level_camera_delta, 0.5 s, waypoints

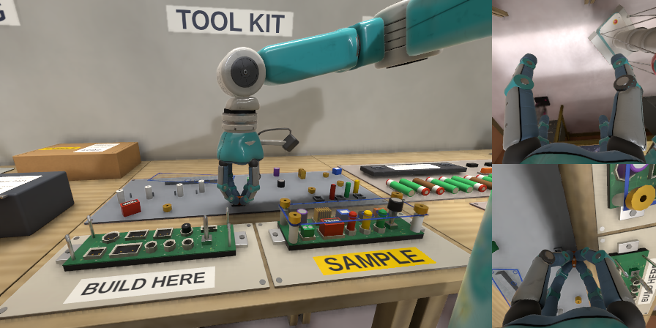R -11 174 355, 0 100 1, -76 0 -65, 6, tips 0 -9 122, 10 0 122, 0 10 122, -10 0 122. L -446 -90 -215, 0 100 0, 70 0 72, 126, tips 0 73 123, 73 0 123, 0 -73 123, -73 0 123. Base. Head -46 17. Camera 1059, 0 29 96, 100 0 0

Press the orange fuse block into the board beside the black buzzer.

R473448452500484500494t500518487i473500480m500473480r527500480 L500500500 B500500500
